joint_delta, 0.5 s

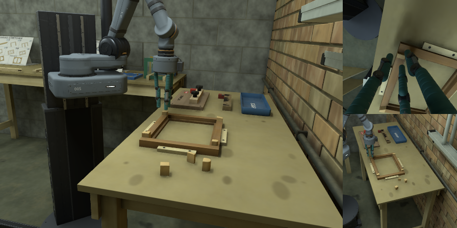R joints -85 52 14 137 -8 34 8, 282 291 926, 0 0 -100, -27 96 0, 33. Torso joints 760. Base. Camera 1198 -239 1208, -81 50 -29, 52 86 4

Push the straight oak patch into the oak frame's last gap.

R531466340445425756432500 B500500500
